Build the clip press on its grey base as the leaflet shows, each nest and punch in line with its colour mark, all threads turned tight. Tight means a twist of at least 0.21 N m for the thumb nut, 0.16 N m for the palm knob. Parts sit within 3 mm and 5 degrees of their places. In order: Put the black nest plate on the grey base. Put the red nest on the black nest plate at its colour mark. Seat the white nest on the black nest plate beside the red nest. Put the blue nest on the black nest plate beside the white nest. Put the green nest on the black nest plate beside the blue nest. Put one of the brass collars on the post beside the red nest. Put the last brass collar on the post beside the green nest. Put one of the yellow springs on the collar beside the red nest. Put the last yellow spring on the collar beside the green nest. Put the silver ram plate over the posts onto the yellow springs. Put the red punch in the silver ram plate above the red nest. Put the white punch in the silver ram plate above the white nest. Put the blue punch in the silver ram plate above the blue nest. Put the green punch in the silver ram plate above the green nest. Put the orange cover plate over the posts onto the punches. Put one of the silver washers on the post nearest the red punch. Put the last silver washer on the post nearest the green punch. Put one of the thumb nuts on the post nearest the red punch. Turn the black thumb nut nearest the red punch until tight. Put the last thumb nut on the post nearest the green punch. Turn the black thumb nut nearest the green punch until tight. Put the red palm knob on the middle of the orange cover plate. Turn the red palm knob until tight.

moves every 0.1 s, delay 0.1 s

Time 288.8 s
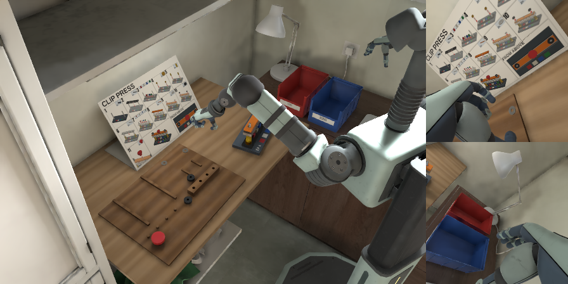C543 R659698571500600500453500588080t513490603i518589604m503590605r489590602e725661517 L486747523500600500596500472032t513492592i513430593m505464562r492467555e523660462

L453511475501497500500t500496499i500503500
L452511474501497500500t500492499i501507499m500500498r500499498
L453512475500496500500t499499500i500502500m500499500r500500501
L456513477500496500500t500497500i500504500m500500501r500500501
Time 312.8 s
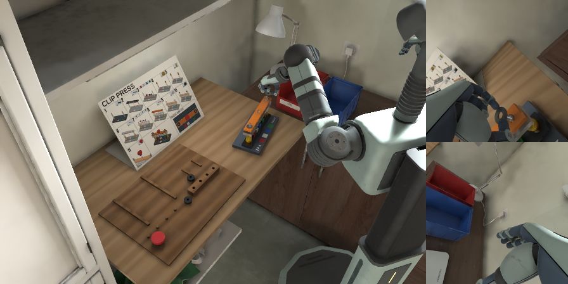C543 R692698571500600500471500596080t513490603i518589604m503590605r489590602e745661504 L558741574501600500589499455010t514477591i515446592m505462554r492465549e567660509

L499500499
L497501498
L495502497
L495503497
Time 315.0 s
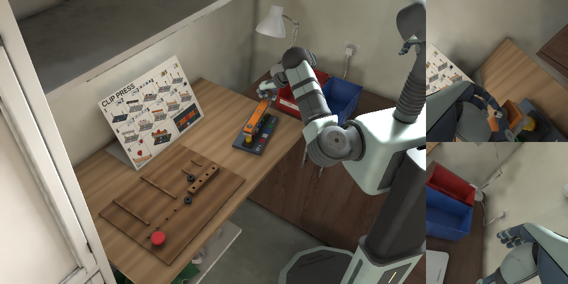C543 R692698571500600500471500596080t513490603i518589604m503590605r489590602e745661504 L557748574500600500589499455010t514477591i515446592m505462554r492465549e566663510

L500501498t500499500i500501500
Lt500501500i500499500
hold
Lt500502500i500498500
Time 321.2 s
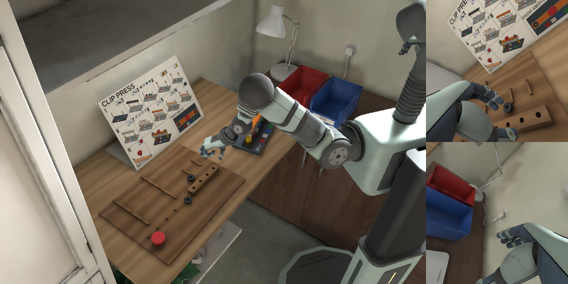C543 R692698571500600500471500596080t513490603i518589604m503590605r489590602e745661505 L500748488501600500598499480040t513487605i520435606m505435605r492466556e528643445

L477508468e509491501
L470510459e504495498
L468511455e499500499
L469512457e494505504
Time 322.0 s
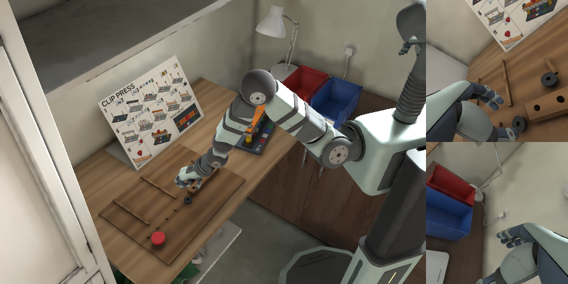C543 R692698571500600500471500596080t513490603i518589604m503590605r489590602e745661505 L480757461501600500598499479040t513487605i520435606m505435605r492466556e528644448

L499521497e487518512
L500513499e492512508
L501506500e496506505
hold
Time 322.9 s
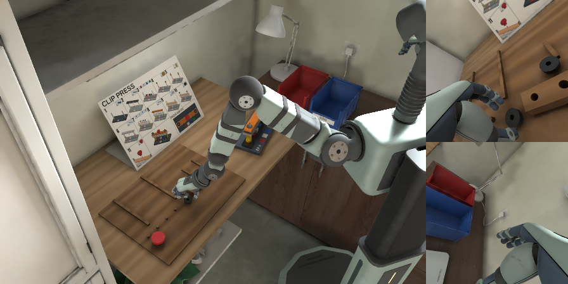C543 R692698571500600500471500596080t513490603i518589604m503590605r489590602e745661505 L478767459500600500598500480040t513487605i520435606m505435605r492466556e522652453

L502505501
L501505500
L501505499
L501505499
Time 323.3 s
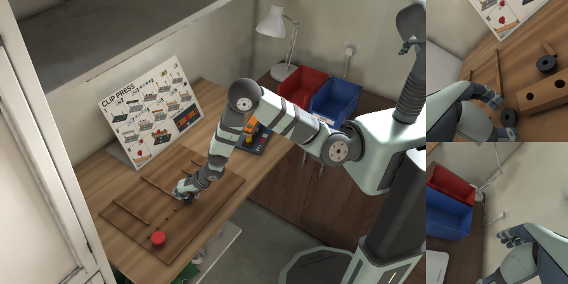C543 R692698571500600500471500596080t513490603i518589604m503590605r489590602e745661505 L478769459501600501598499481040t513487605i520435606m505435605r492466556e521654452

L501506500
L500506500
L500504499
hold
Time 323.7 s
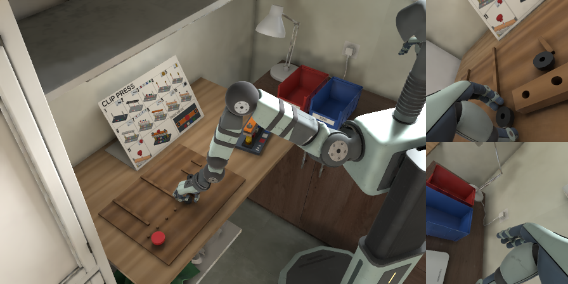C543 R692698571500600500471500596080t513490603i518589604m503590605r489590602e745661505 L478772459501600501598499481040t513487605i520435606m505435605r492466556e520656452

hold
Lt500498500i500502500m500502500
Lt500495500i500506500m500505500
Lm500505500
Lt500495500i500506500m500505500
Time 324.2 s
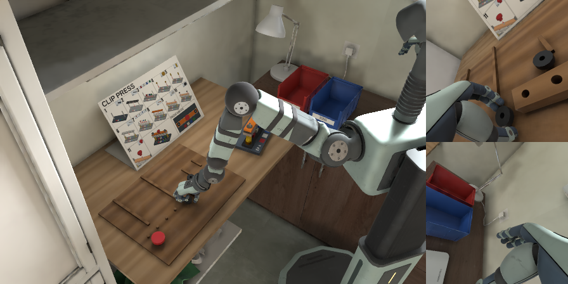C543 R692698571500600500471500596080t513490603i518589604m503590605r489590602e745661505 L478772459501600501598499481034t513484605i520438606m505438605r492466556e520656452

Lt500495500i500506500m500505500
Lt500495500i500506500m500505500
Lt500495500i500506500m500505500
Lt500495499i500503499m500502499
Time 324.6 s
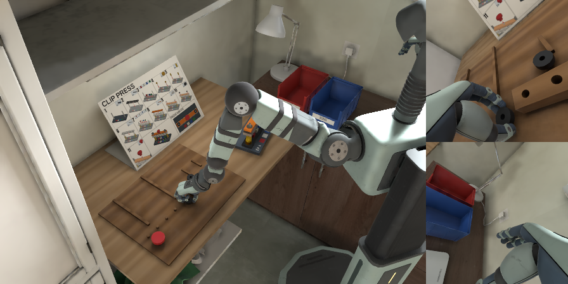C543 R692698571500600500471500596080t513490603i518589604m503590605r489590602e745661505 L478772459501600501598499481025t513481605i520444606m505443606r492466556e520656452

Lt501486496i499506498m500505498r500500498
Lt502478492i498510496m500508496
Lt502476492i498512496m500510496r500500497
Li498513496m500511496
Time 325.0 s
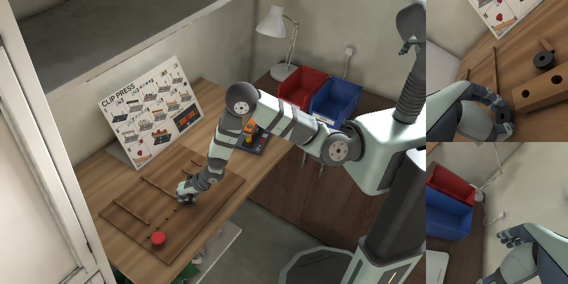C543 R692698571500600500471500596080t513490603i518589604m503590605r489590602e745661505 L478772459501600501598499481022t513478604i520444605m505444605r492466554e520656452

Li498514496r500500498
Lt502484495i498510497m499508497r500500498
Lr500500498
Lr500500498
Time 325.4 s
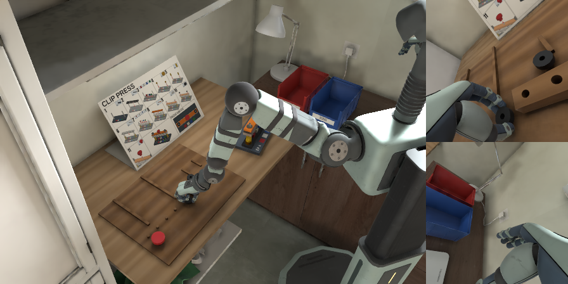C543 R692698571500600500471500596080t513490603i518589604m503590605r489590602e745661505 L478772459501600501598499481022t512479604i520444605m505444605r492466551e520656452

Lm500507498r500500498
L502499500
Lt503483496r500500498
hold
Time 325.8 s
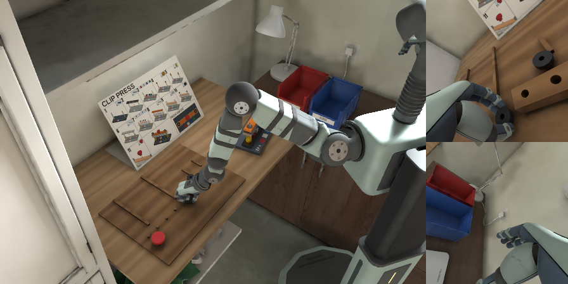C543 R692698571500600500471500596080t513490603i518589604m503590605r489590602e745661505 L479772460501600501598499481022t512479604i520444605m505444605r492466549e520656452

hold
L501497499r500499499
L501493499
L501486499
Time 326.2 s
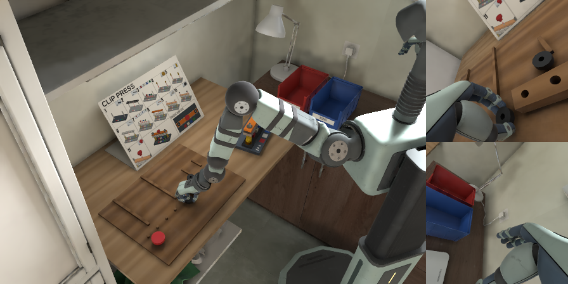C543 R692698571500600500471500596080t513490603i518589604m503590605r489590602e745661505 L479771460501600501598499481022t513479605i520444605m505444605r492465548e520655452

L502479500e512484511
L504472504500501500500r499499499e518479519
L509469509e523476518
L515469518500502500500e526474516
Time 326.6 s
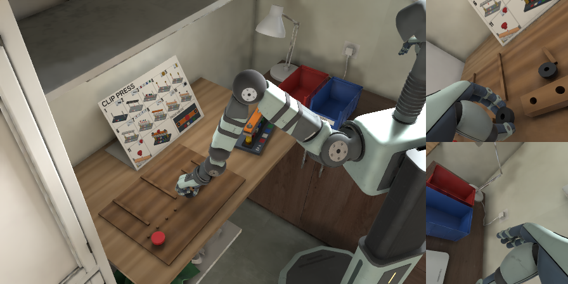C543 R692698571500600500471500596080t513490603i518589604m503590605r489590602e745661505 L480762461501600501598499480022t513479605i520444605m505444605r491464547e525649456

L521472524500503500500e528476517
L527477532500504500500
L532482538500504500500
L535485541500504500500
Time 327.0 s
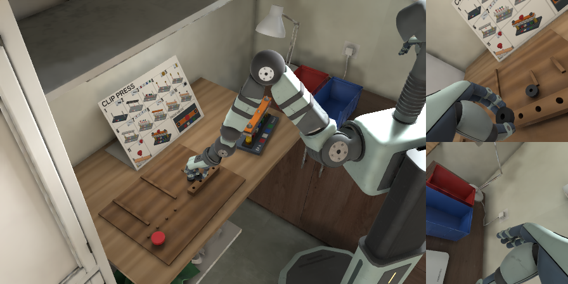C543 R692698571500600500471500596080t513490603i518589604m503590605r489590602e745661505 L491750474501600501597499475022t513479605i520444605m505444605r491464547e540637467

L536486543500505500500
L535486543500505500500
L535485542500505500500
L535485541500505500500t501482495i499510497m500507497
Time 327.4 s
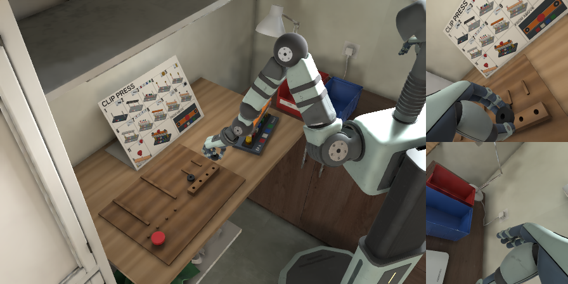C543 R692698571500600500471500596080t513490603i518589604m503590605r489590602e745661504 L506744493501600500595499468022t513479605i520444605m505444605r491464547e558633479

L535486541500505500500t501479494i499511497m500508497
L535486542501504499500t502477492i499512496m500509496
L535486543501504499500t502476492i498513496m500510496e542497507
L534486541500505500500t503477492e537498503
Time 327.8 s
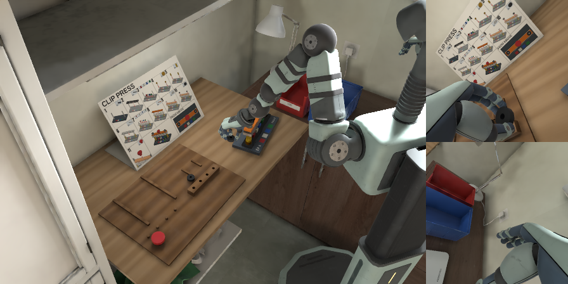C543 R692698571500600500471500596080t513490603i518589604m503590605r489590602e745661504 L519739508501600500593499463021t512479604i521445605m505444605r491464547e573631484

L533487540500505500500e529498499
L529491536500504500500e513499497
L525496531500503500500e505501500
L517502522501503499500e498502504
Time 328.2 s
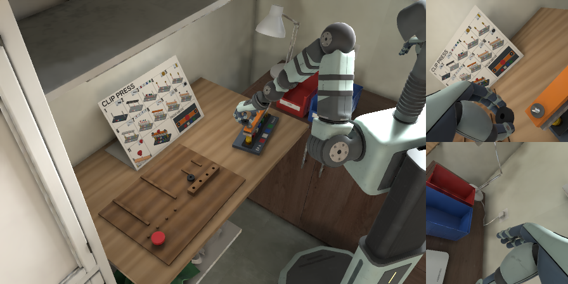C543 R692698571500600500471500596080t513490603i518589604m503590605r489590602e745661504 L533735526500600500590500457021t512478604i520444606m505444605r491464547e585630484

L511506514t502484495i499510497m500507497e494504507
L505508507e493504507
L502507502e495505506
L500504499e498503504
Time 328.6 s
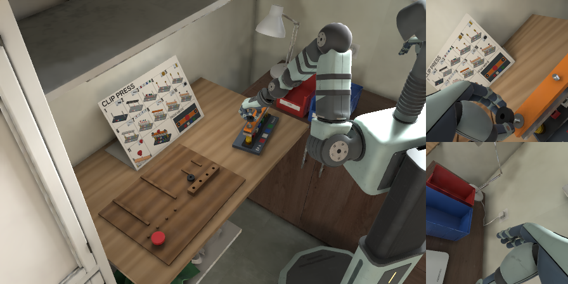C543 R692698571500600500471500596080t513490603i518589604m503590605r489590602e745661504 L537737530501600500590499456022t512479604i521445605m505444605r491464547e584631486

Le499502502
hold
hold
Lt503483495
hold
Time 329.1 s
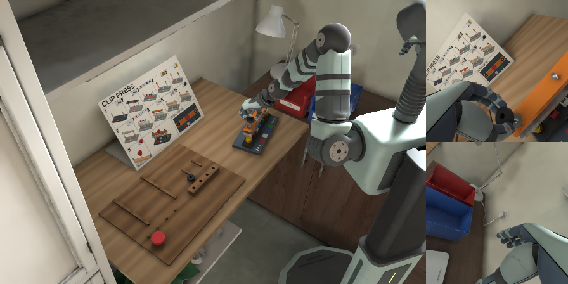C543 R692698571500600500471500596080t513490603i518589604m503590605r489590602e745661504 L537738530501600500590499456022t512479604i521445605m505444605r491464547e583632486

L499500498t503482495i498511497m500508497
L498500498t502481495
hold
Lt502480494
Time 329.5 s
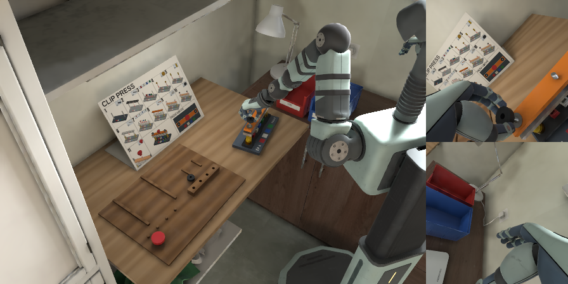C543 R692698571500600500471500596080t513490603i518589604m503590605r489590602e745661504 L537738530501600500590499456022t513479604i521445606m505444605r491464547e583632486

Li497512496
Lm500509497
L499501499t503479493
L499503499502500501500t503478493
L499505499
L500506498501500500500t502483495i499510497m500507498
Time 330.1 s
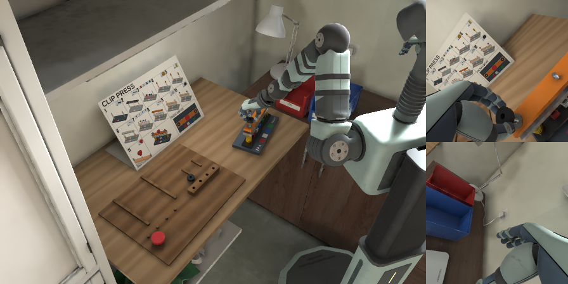C543 R692698571500600500471500596080t513490603i518589604m503590605r489590602e745661504 L536739530500600502590501456022t513479604i520445606m505444605r491464547e583633487

L499505498
L499505499
L499505499
L500505499
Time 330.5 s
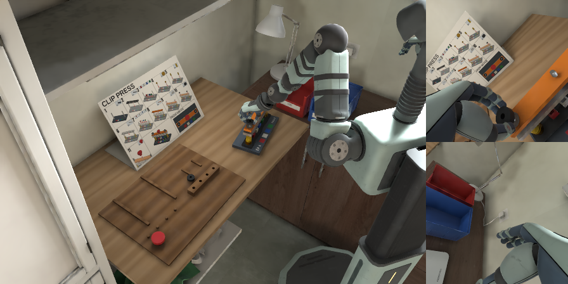C543 R692698571500600500471500596080t513490603i518589604m503590605r489590602e745661504 L536741530500600502590500456022t513479604i521445606m505444605r491464547e582634489

L500504498
hold
L499500499
Lt502482495i498511497m500508497
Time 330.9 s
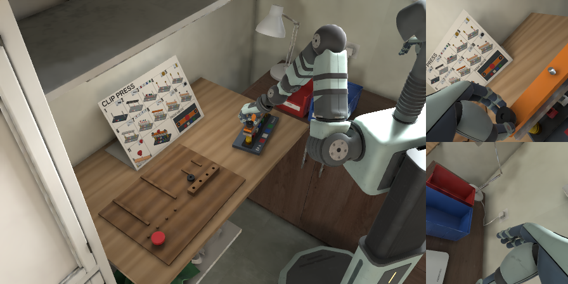C543 R692698571500600500471500596080t513490603i518589604m503590605r489590602e745661504 L536743530500600502590501456022t513479604i521444606m505444605r491464547e582635490

hold
Lt501491498i499506499m500504499
Lt500500499i500500499m499500500
Lt500501500i500499500m500499500
Lm500499500
Lt501500500i500499500m500499500
Lt500501500i500499500m500499500
Lt500504500i500495500m500495500
Lt500507500i500492500m500491500r500501504
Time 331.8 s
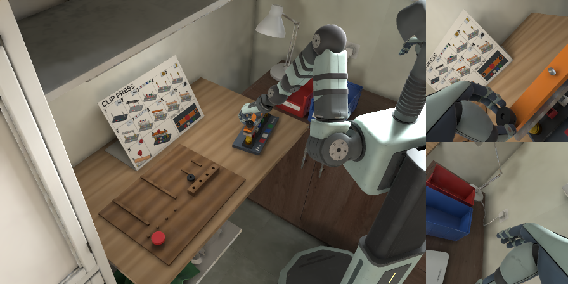C543 R692698571500600500471500596080t513490603i518589604m503590605r489590602e745661504 L536743530500600502590501456027t513482605i521442606m505442606r491464547e582635490

Lt500505500i499493500m500493500r501503505
Lr501502506
Lr500501505
hold
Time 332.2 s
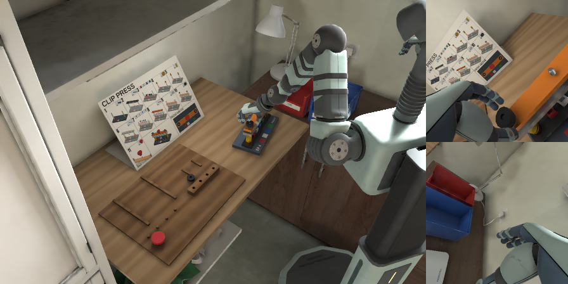C543 R692698571500600500471500596080t513490603i518589604m503590605r489590602e745661504 L536743530500600502590501456040t513487605i520435606m505434606r492466552e582635490

Lr500500502
hold
Lr500500501
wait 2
L504500496
L509501495498500500500
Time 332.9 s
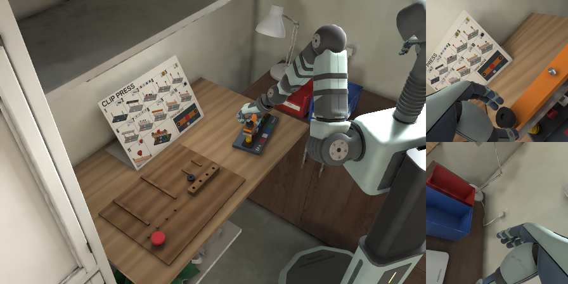C543 R692698571500600500471500596080t513490603i518589604m503590605r489590602e745661504 L536743530500600502590501456040t513487604i520434606m505434606r491466555e582635490

L513501501e502500500
L515500508e497500501
L516500508m500503499e500500501
L517501503m500507499e501500500
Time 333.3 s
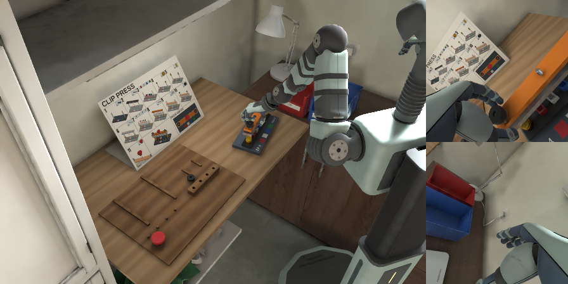C543 R692698571500600500471500596080t513490603i518589604m503590605r489590602e745661504 L541743532500600500590500456043t513487604i520434606m505428606r491466555e583635490

L516500494m500509498e497498497
L512500486500500499500m500510498
L504500480m499510498
L497500476m499508499
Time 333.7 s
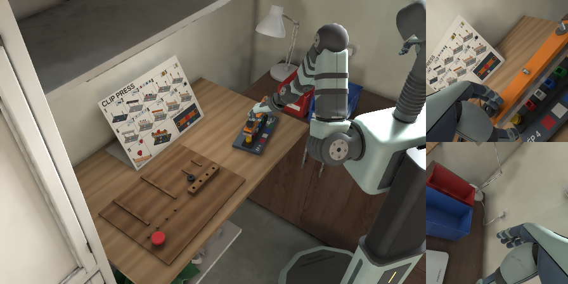C543 R693698571500600500471500596080t513490603i518589604m503590605r489590602e746661504 L548743529501600501589500455039t513487604i520434606m507436604r491466555e583633488

L489501476
L484502480m499499501
L482502488m499497501
L481501495i500495500m500495501
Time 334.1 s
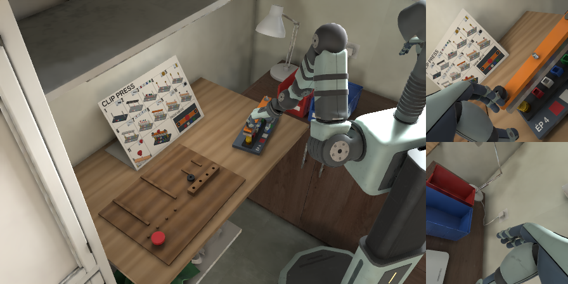C543 R692698570500600500471500596080t513490603i518589604m503590605r489590602e745661504 L544743522501600501589500455035t513487605i520439605m505439604r491466555e580632486

L484501504i500493500
L488501512i501491500m500497500
L494501518i501490501
L502500522i502491500
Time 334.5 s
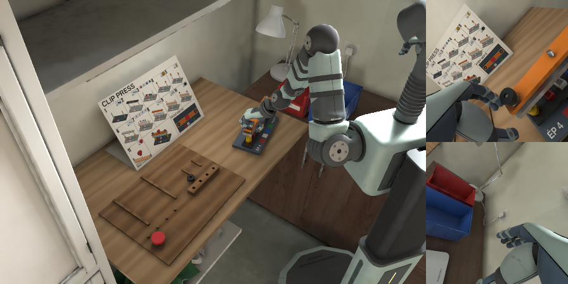C543 R692698570500600500471500596080t513490603i518589604m503590605r489590602e745661505 L538743523501600500590499456039t513487605i518436605m505435605r491466555e575632486

L510500522
L514499516i502500500
L517499509i500504500
L518500502m501505500
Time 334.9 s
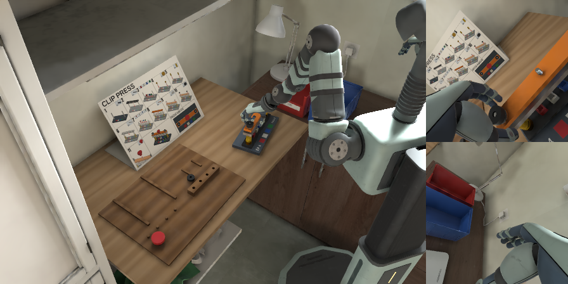C543 R692698571500600500471500596080t513490603i518589604m503590605r489590602e745661505 L541743532501600500590500456045t513487605i521430605m505429606r491466555e578634489

L516500494i499504500m501508499
L511500487m500509499
L504500480m499510498
L497500476m498508499
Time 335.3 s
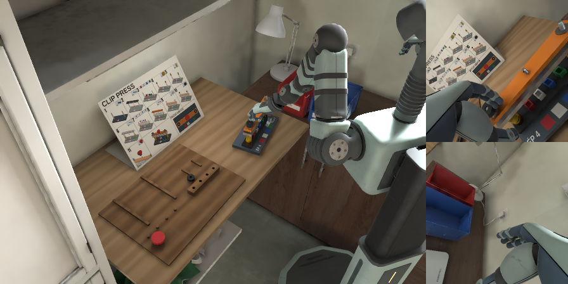C543 R693698571500600500471500596080t513490603i518589604m503590605r489590602e746661504 L548743530501600501589500455040t513487604i520434605m508435605r491466555e582633488

L489501475
L484502480
L482502488m499497501
L481501496i500495501m500496501
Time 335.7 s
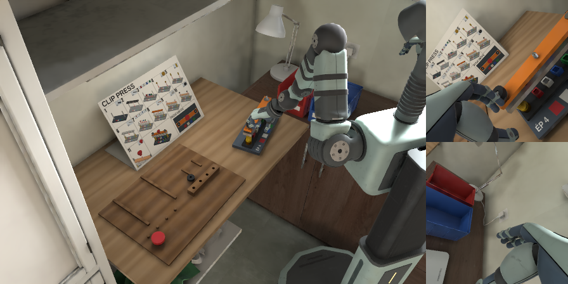C543 R692698570500600500471500596080t513490603i518589604m503590605r489590602e745661504 L544743522501600501589500455035t513487605i520439605m505439605r491466555e580632486

L484501504i500493501m500496501
L488501511i501491501m500497500
L495501518i502490501
L502500522i502491501
